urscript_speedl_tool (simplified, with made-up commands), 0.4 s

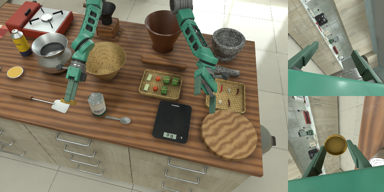R -314 818 569, -24 57 -79, -6 80 59, 63. L 238 726 503, -21 -12 -97, -62 -75 23, 104. Base. Camera 1019, 1 81 59, 100 -1 0

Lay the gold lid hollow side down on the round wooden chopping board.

right: speedl(in_tool([-0.061, -0.100, -0.037, 0.72, -0.06, -0.19]), a=5)
right: rq_move(110)
left: speedl(in_tool([-0.052, 0.047, 0.014, -0.38, -0.40, 0.47]), a=5)
left: rq_move(0)
set_base([0.000, 0.000, 0.000])
